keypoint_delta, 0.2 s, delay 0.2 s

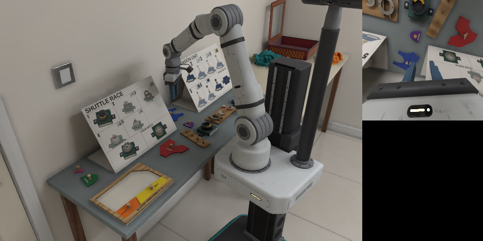R -55 662 1354, 0 100 0, -33 0 -94, 36. Base. Camera 844, -2 51 86, 100 3 0

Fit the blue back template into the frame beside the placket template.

R475537595503500499495500502 B500500500
